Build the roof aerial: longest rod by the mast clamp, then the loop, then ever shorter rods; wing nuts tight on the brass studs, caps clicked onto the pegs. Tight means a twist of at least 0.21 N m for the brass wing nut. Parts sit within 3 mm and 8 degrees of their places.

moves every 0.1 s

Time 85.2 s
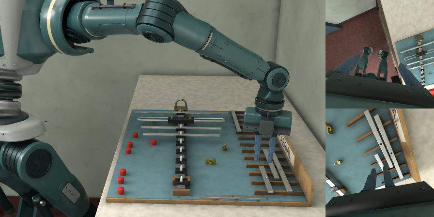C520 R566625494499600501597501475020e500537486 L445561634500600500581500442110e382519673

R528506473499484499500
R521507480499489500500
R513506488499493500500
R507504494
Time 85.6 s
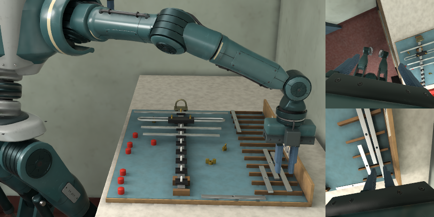C520 R575628486499600500600501493020e507545492 L445561634500600500581500442110e382519673

R503501498500499499500
R501500499
hold
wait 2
R500502500
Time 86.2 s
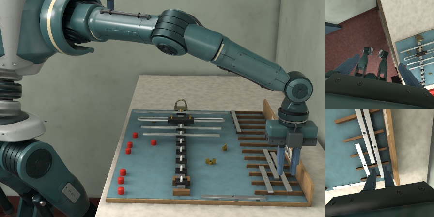C520 R576628485500600500600500494020e507545493 L445561634500600500581500442110e382519673

R500504500
R501507501
R501510501
R501511500
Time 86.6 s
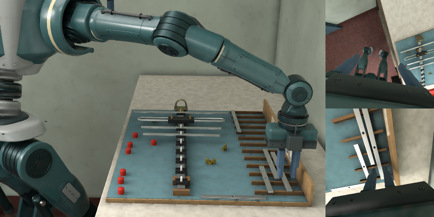C520 R576631485500600500600500494020e508546494 L445561634500600500581500442110e382519673

R501510500
R500507500
R500505501
hold
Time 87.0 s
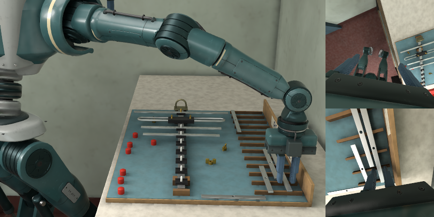C520 R576634485500600500600500494020e509548496 L445561634500600500581500442110e382519673

R500501500
hold
R500500500500500500480
R500500500
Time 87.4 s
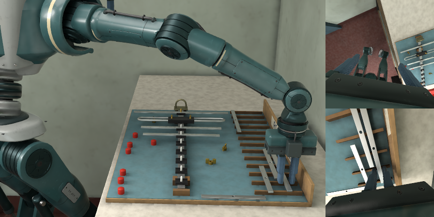C520 R576634485500600500600500494012e509548496 L445561634500600500581500442110e382519673

hold
hold
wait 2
R499497501
R498493502500498500500
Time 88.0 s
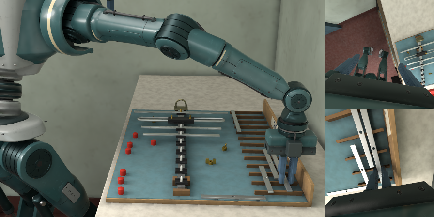C520 R576634485500600500600500494011e509548496 L445561634500600500581500442110e382519673

R493487508500492500500
R486483515500486500500
R477481524500478500500e479480476
R470482532501471501500e476480477
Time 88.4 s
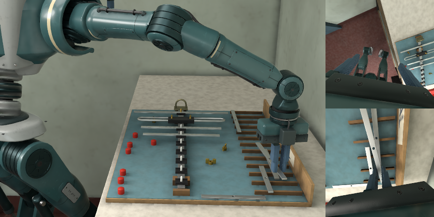C520 R571628491501600499599500513011e503541489 L445561634500600500581500442110e382519673

R466487538501466501500e479484481
R464493539500463501500
R463497541501462501500
R462499541501462501500
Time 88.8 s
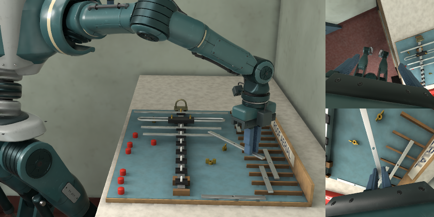C520 R556624507500600499580500560011e495535482 L445561634500600500581500442110e383519673

R462500541501462501500
R462500541501462501500
R463501540501465500500e498499499
R465502538500468500500e501503500
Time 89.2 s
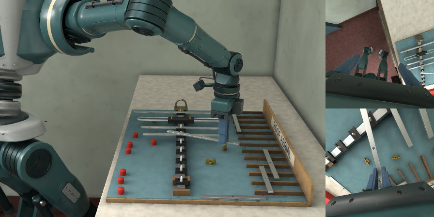C520 R541624524500600500538500593011e493532481 L445561634500600500581500442110e382520673

R470504532500474501500
R477504525500480501500
R485504516501488501500
R492503509501494500500
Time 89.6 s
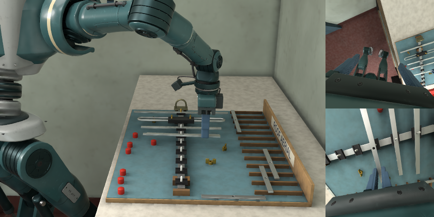C520 R531626535500600500508500600011e495533482 L445561634500600500581500442110e382519673

R497502504500498500500
hold
hold
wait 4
R500501500
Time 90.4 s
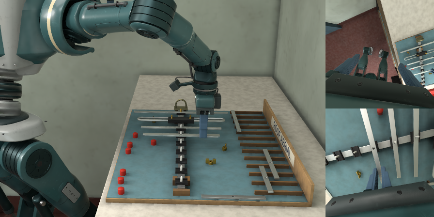C520 R530626536500600500507500600011e495534482 L445561634500600500581500442110e382519673

R499503500
R499506500
R499508499
R500510499
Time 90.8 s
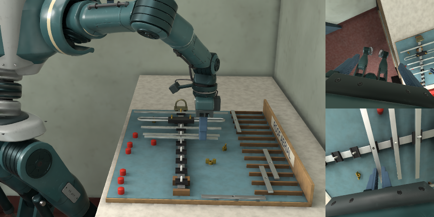C520 R530628536500600500507500600011e496534483 L445561634500600500581500442110e382519673

R500510500
R500508500
R500505500
hold
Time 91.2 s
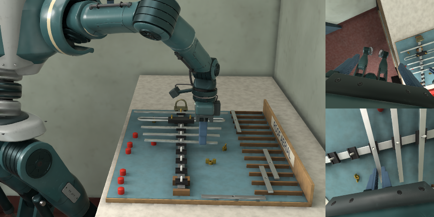C520 R530631536500600500507500600011e497535484 L445561634500600500581500442110e382519673

hold
hold
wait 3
R500501501
hold
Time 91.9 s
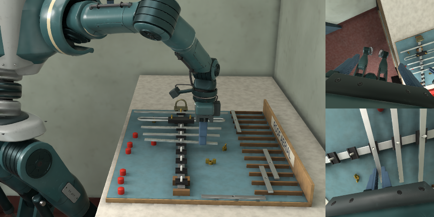C520 R530632536500600500507500600011e497535484 L445561634500600500581500442110e382519673

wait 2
R500500500
hold
R501501500
hold
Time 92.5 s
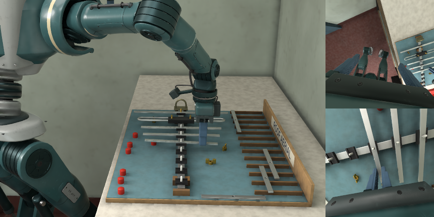C520 R530632536500600500507500600011e498535484 L445561634500600500581500442110e382519673

hold
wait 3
R499500500500500500510
R499500500500500500509
R500500500
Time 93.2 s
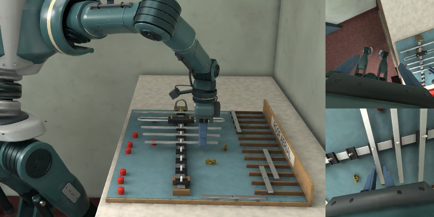C520 R530632536500600500506500600020e498535484 L445561634500600500581500442110e382519673

hold
hold
hold
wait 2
R500497500
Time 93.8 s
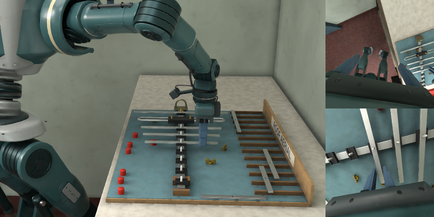C520 R530632536500600500507500600020e498535484 L445561634500600500581500442110e382519673

R501495501500501500500
R504492505500506500500
R509491510500513500500
R514491516500521500500
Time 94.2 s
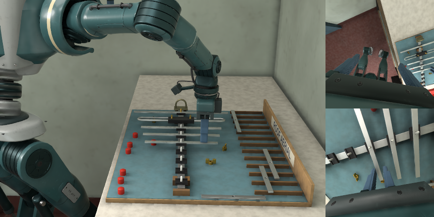C520 R532629538500600500515500599020e498536484 L445561634500600500581500442110e382519673

R518494522500527500500
R522496526500532500500
R524498527500535500500
R524499528500536500500
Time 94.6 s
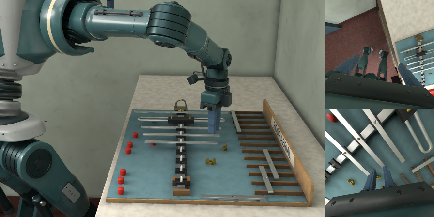C520 R540627548500600500556500583020e505541491 L445561634500600500581500442110e382519673

R524500528500536499500
R524500528500536499500
R525500528500536499500
R525501529500536500500
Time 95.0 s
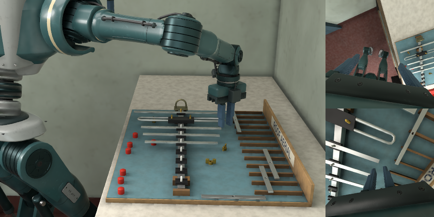C520 R551627560500600500590500544020e512549500 L445561634500600500581500442110e382519673

R525502529500534500500
R522503526500529499500
R518504521500523499500
R512503514500516499500e506504516
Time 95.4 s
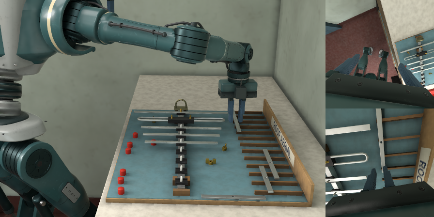C520 R559628569500600500600500507020e517556512 L445561634500600500581500442110e382519673

R507502508500509500500
R503501503
R500501501500501500500
hold
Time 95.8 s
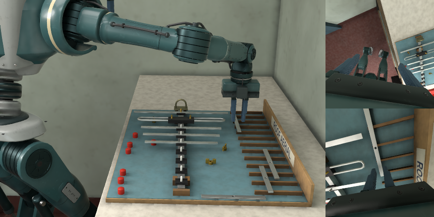C520 R562629572499600500600501495020e518556515 L445561634500600500581500442110e382519673

R500500499
hold
hold
hold
R500502500
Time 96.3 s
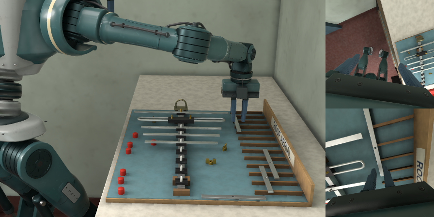C520 R562629572500600500600500494020e518556514 L445561634500600500581500442110e382519673

R501505500
R501508500
R501511500
R500511500
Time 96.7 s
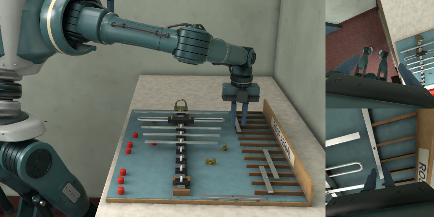C520 R562633572500600500600500494020e518557515 L445561634500600500581500442110e382519673

R500510501
R500508501
R500505500
hold
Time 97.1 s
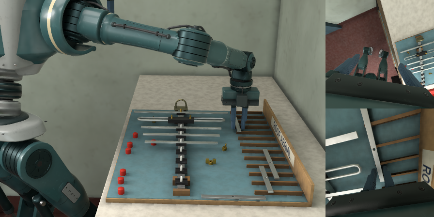C520 R562636572500600500600500494020e519558516 L445561634500600500581500442110e382519673

hold
R500500500500501500480
hold
hold
hold
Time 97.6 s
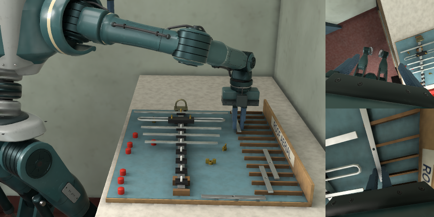C520 R562636572500600500600500493011e519558516 L445561634500600500581500442110e382519673

hold
hold
R500497500
R500493500500499500500
R498487496500496500500
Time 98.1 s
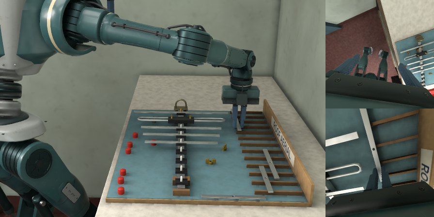C520 R562634572500600500600500494011e518558516 L445561634500600500581500442110e382519673

R494483490500491500500
R487482480500482500500
R482483472500474500500
R477487465500467500500
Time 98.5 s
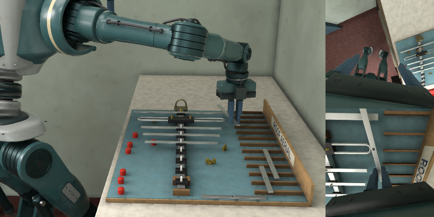C520 R556626563501600500597499524011e515552506 L445561634500600500581500442110e382519673

R474492461500463501500
R472496458500462501500
R472499458500462501500
R473500459500461501500
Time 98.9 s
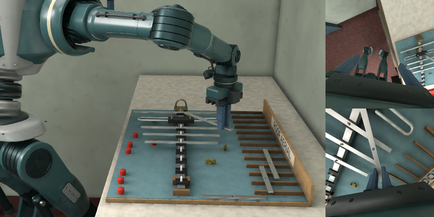C520 R544625546500600500570500571011e506542492 L445561634500600500581500442110e382520673

R473500459500461501500e473478474
R473501459500463501500e470479474
R473502460500465500500e470481477
R477503465500470500500
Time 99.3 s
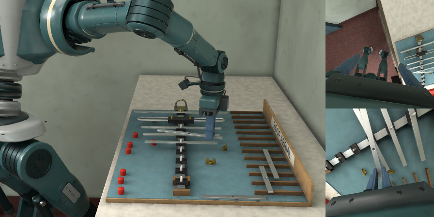C520 R533626530501600500526500597011e494534481 L445561634500600500581500442110e382520673

R481504472500477501500
R487504481500485501500
R493503489500492500500
hold
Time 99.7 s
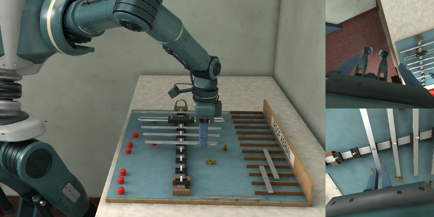C520 R529627523500600500507500600011e488529478 L445561634500600500581500442110e382519673

hold
R500500500
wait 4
R500501500500499500500
R500503500
R501506500
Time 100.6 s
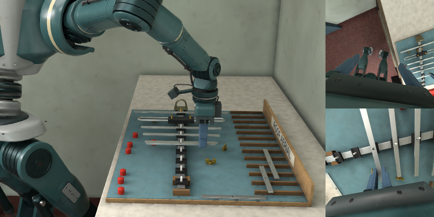C520 R529628523500600500506500600011e488529478 L445561634500600500581500442110e382519673

R501508500
R500510500
R500510500
R500508500
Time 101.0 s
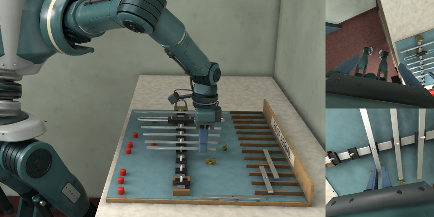C520 R529631523500600500506500600011e490530479 L445561634500600500581500442110e382519673

R500505500
hold
hold
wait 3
R500500500500500500510
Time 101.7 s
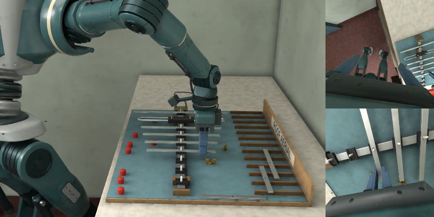C520 R529633522500600500506500600011e490531479 L445561634500600500581500442110e382519673

R500500500500500500509
hold
hold
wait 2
R500497500
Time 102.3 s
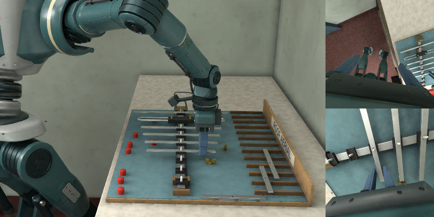C520 R529633522500600500506500600020e490531479 L445561634500600500581500442110e382519673

R501494500500501500500
R505491497500505500500
R511489493500511500500
R519490487500520500500
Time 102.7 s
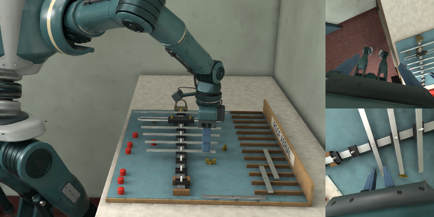C520 R532629521500600500517500599020e489530479 L445561634500600500581500442110e382519673

R526492484500528500497e500504499
R531495480499533500500e504507501
R533497479499536500500e507508503
R535499478500537500500
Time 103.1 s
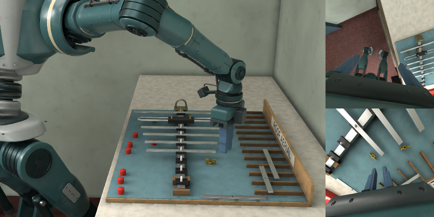C520 R545626512500600500561500579017e490532479 L445561634500600500581500442110e382519673

R535500477500537500500
R535501477499537500500
R535501478499537499500
R535501477499536499500
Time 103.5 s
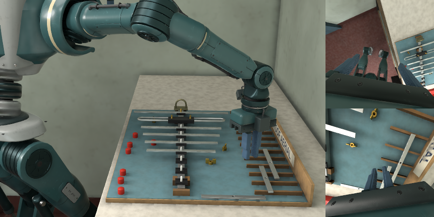C520 R559627503500600500593500537017e496536483 L445561634500600500581500442110e382519673

R534502477500534499500
R530503480500529500500
R525504484499523500500
R517504489499515499500
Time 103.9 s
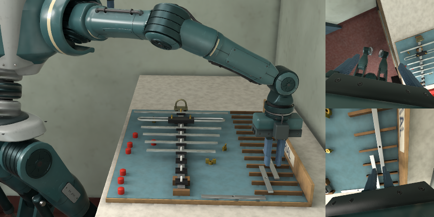C520 R571628495499600500600501498017e503541489 L445561634500600500581500442110e382519673

R510503494500508499500
R504501497500503499500
hold
R500500500499500500500
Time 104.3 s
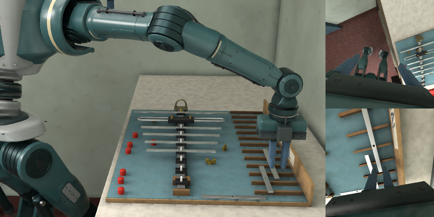C520 R572628494500600500600500494017e505542490 L445561634500600500581500442110e382519673

hold
hold
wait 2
R500502500
R500504500
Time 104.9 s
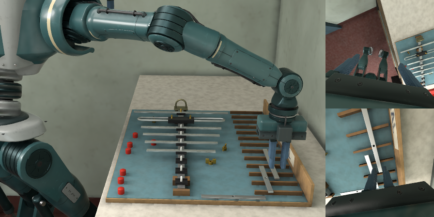C520 R572629494500600500600500494017e505543490 L445561634500600500581500442110e382519673

R500508500
R499511500
R499512500
R500511500
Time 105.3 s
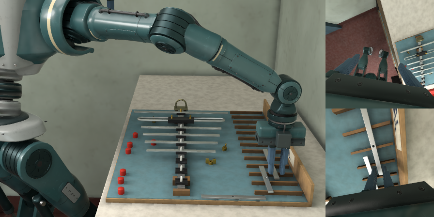C520 R572633494500600500600500494017e506544492 L445561634500600500581500442110e382519673

R500508500
R500505500
hold
R500501500
R500500500500500500483
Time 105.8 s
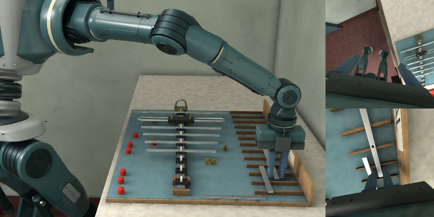C520 R572635494500600500600500494017e507545493 L445561634500600500581500442110e382519673

hold
hold
hold
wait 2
R500498500
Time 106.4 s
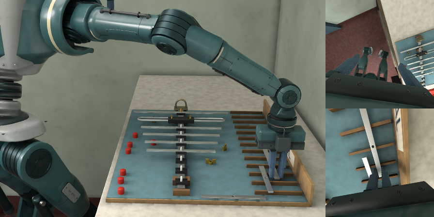C520 R572635494500600500600500494011e507545493 L445561634500600500581500442110e382519673

R498494501500498500500
R494489502500493500500
R488486504501487500500
R481484506501480500500e484488482
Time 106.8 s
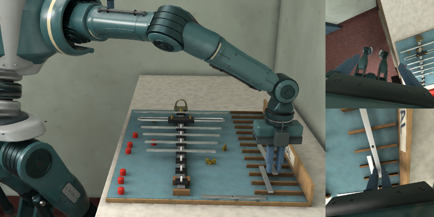C520 R570631495500600500600500503011e504542490 L445561634500600500581500442110e382519673

R475483509500473500500
R471485510500468500500
R468489510500465501500
R467494511501464501500
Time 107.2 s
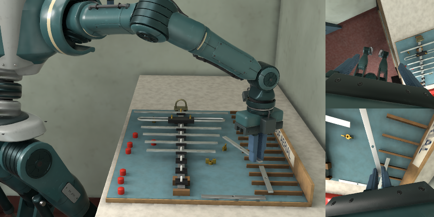C520 R560626498501600499592499540011e495535482 L445561634500600500581500442110e382520673

R467497512501464501500
R467499511501464501500e482491489
R467500511500465501500e482494489
R466501511500465501500e482493490
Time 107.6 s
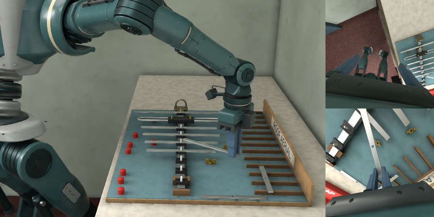C520 R545625504500600500555500584011e487531477 L445561634500600500581500442110e382520673

R466502511500466500500
R470503510501470500500
R475503509501476501500
R484503506500485501500
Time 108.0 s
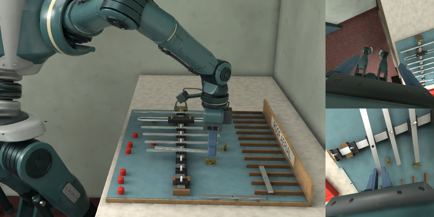C520 R532626508500600500514500599011e482527475 L445561634500600500581500442110e382519673

R491503503500492500500
R496502501500497500500
hold
hold
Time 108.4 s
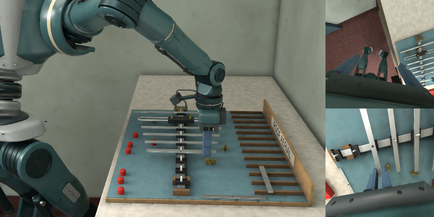C520 R530627509500600500507500600011e481527475 L445561634500600500581500442110e382519673

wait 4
R500501501
R500503501
R500506500500499500500
R500508499
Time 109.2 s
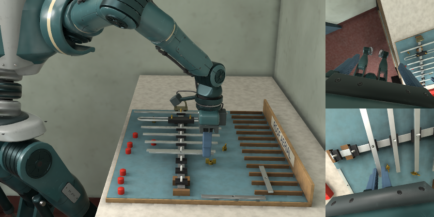C520 R530628509500600500506500600011e482527475 L445561634500600500581500442110e382519673

R500510500
R500510501
R500507500
R500504500
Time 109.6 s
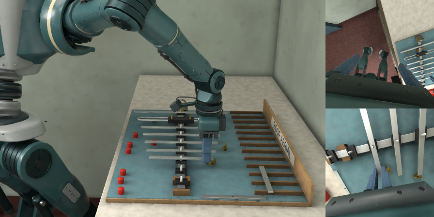C520 R530632509500600500506500600011e484528476 L445561634500600500581500442110e382520673

R500502500
hold
hold
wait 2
R500500500500500500510
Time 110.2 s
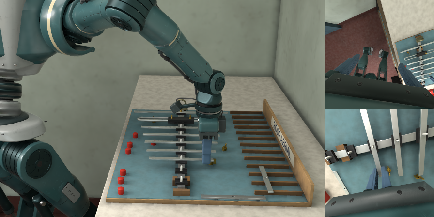C520 R530632509500600500506500600011e484529476 L445561634500600500581500442110e382519673

R500500500500500500509
hold
hold
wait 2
R500497500500501500500
